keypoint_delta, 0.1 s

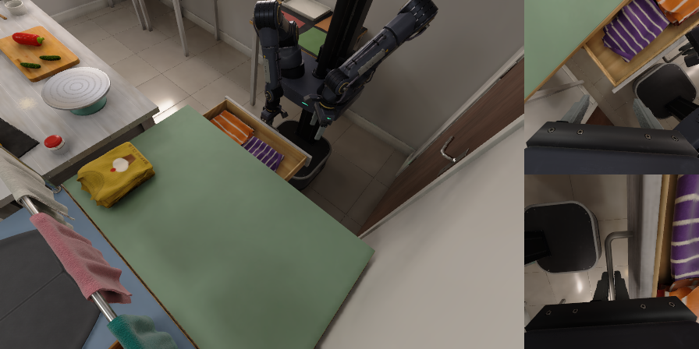R 112 1017 926, -1 100 0, -66 0 -75, 10. L 281 785 703, -11 98 -13, -8 12 99, 80. Base. Camera 1747, 6 86 51, 100 -7 0

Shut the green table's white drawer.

R481501478486500483498498497 L500500500
